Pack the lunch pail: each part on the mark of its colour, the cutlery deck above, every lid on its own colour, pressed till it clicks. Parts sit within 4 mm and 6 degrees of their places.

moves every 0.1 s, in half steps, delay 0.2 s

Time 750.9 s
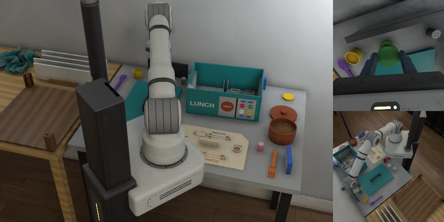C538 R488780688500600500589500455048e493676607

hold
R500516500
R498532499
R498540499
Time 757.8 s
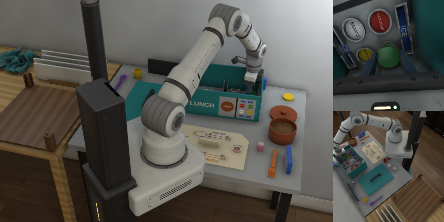C538 R593788641500600500539500592048e550668585

hold
hold
R500500500500498500512
hold
R501500498500500500500
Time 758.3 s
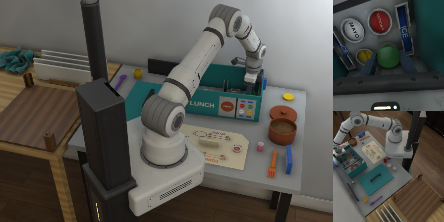C538 R593789641500600500539500592048e551669585

hold
R500500500
hold
hold
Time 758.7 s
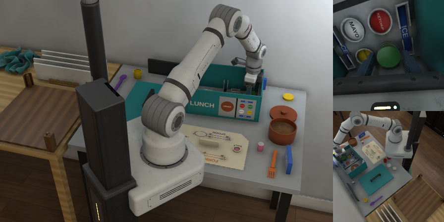C538 R593789641500600500539500592060e551669585

hold
R498478499
R500452500
R500414500
R500392500500500500504
R500380503500506500500
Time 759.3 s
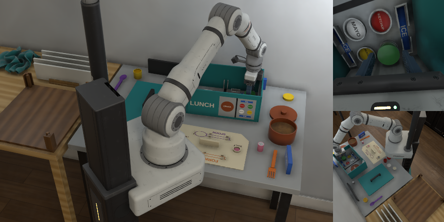C538 R593785641500600500539500592060e550667584

R503388507499516502522
R508412523502544504500
R514438536504570508529
R519462550507586507500
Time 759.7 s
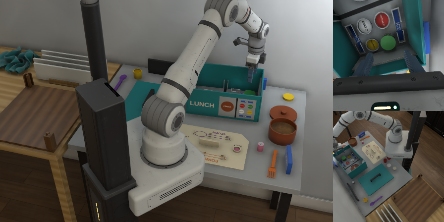C538 R593762642500600500543500590072e545655578

R522474556507590507520
R524484560508590506500
R527492563508590503500
R529500564509590501500
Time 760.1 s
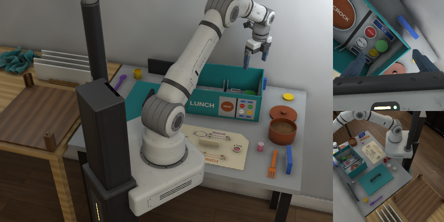C538 R596753649497600505579500561104e547658580

R527506563510586500500
R523514550508562499500
R516520536506534499500
R509516518
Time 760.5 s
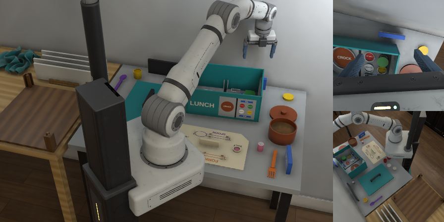C538 R602752664501599513600500495110e549666585

R503506507500504500500
hold
hold
R500520500
